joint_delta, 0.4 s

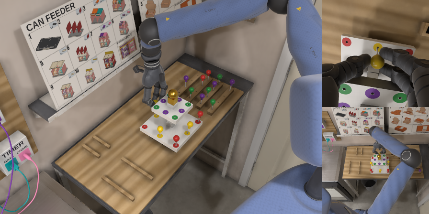R joints 119 9 -119 93 -67 32 -136, 762 55 162, -9 -2 -100, 59 -80 -4, 13, tips 0 -18 176, 15 16 178, -15 18 178. Torso joints 679. Base. Camera -127 400 1091, 65 -27 -71, -38 -93 1

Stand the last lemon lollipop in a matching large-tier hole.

R494495494491497506494488t500508497i500492497m500494498 B500500500
